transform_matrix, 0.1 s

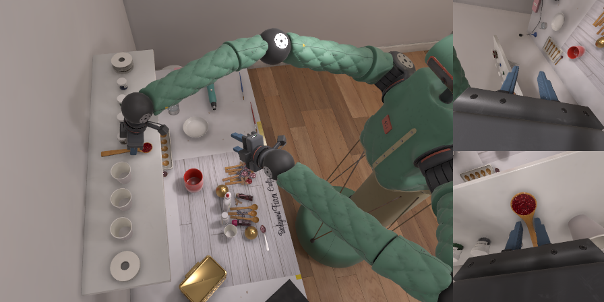R 1097 -31 1345, 26 0 -97, 0 100 0, 25. L 761 16 1372, 42 -75 -52, -9 54 -84, 40. Camera 906 576 2304, -10 -49 -86, -99 16 2
right matrix: -0.966 0.004 0.259 1.097 0.004 1.000 0.000 -0.031 -0.259 0.001 -0.966 1.345; gripper: 0.025
left matrix: -0.905 -0.086 0.417 0.761 -0.394 0.538 -0.745 0.016 -0.160 -0.838 -0.521 1.372; gripper: 0.040

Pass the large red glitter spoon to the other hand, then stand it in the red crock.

right matrix: -0.966 0.004 0.259 1.097 0.005 1.000 0.000 -0.032 -0.259 0.001 -0.966 1.344; gripper: 0.000
left matrix: -0.905 -0.086 0.416 0.761 -0.394 0.538 -0.745 0.015 -0.160 -0.838 -0.521 1.372
